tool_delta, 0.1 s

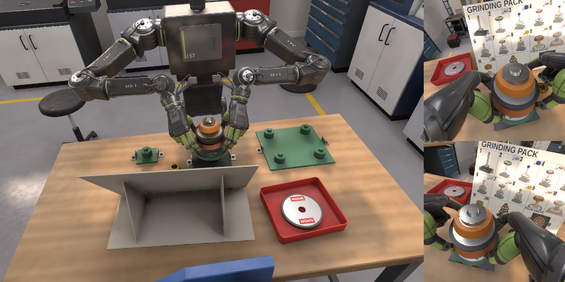R -78 622 717, 47 88 1, 0 1 -100, 64, tips 12 7 124, 23 88 125, 6 85 125, -10 40 65, -21 39 58. L 12 622 728, -46 88 -9, -22 -1 98, 65, tips 12 -7 124, 23 -88 125, 6 -85 126, -9 -40 64, -21 -39 58. Base. Camera 723, -3 66 75, 100 4 0

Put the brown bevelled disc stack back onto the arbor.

R495499505500500499498t502500500i500498500m500500500r500500500l499500501 L495500505500501501498t503499500i501502500m500499500r500500500l500500500 B500500500
